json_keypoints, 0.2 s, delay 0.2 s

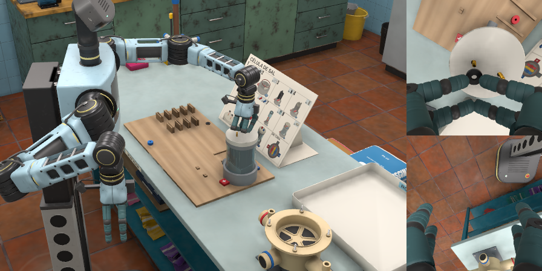R 132 -491 318, 0 0 -100, 0 100 0, 112, tips 19 -66 131, 19 66 131, -19 66 131, -19 -66 131. L 559 46 226, 0 0 -100, 55 84 0, 10, tips 19 13 109, 19 -13 108, -19 -6 108, -19 6 108. Base. Camera 248 -1570 1248, 8 84 -53, 100 -10 0
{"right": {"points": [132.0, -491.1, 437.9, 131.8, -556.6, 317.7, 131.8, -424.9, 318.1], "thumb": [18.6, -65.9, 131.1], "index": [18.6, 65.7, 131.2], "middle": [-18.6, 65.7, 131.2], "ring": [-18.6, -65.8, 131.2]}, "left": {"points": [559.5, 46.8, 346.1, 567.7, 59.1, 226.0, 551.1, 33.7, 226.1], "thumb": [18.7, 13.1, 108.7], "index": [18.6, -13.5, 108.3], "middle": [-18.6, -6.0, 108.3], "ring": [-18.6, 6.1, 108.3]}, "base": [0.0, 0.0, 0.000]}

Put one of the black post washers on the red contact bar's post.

{"right": {"points": [132.0, -490.7, 437.9, 131.9, -556.4, 317.9, 131.9, -424.7, 318.0], "thumb": [18.6, -65.8, 131.2], "ring": [-18.6, -65.7, 131.2]}, "left": {"points": [552.0, 50.6, 341.4, 557.5, 59.7, 221.5, 546.4, 43.1, 221.3], "thumb": [18.7, 10.2, 107.3], "index": [18.6, -8.5, 105.3], "middle": [-18.6, -2.3, 106.0], "ring": [-18.6, 2.5, 106.1]}, "base": [-0.1, 0.2, 0.000]}
